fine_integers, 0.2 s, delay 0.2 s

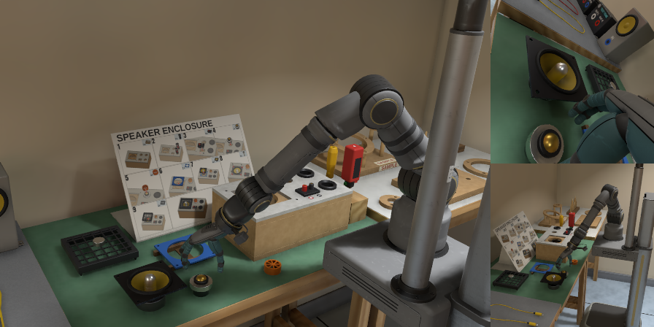R 284 450 73, 0 0 -100, 71 71 -1, 66, tips 13 0 104, 20 79 105, 6 78 105. Base. Camera -555 937 729, 76 -53 -38, -56 -83 5
28400,44989,7264,-12014,-28993,74,6584,1267,4,10441,1973,7851,10519,569,7845,10503,0,0,0

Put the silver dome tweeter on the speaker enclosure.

28616,45353,3942,-12026,-29013,3,6442,1270,159,10442,1971,7703,10517,569,7698,10500,2,17,1
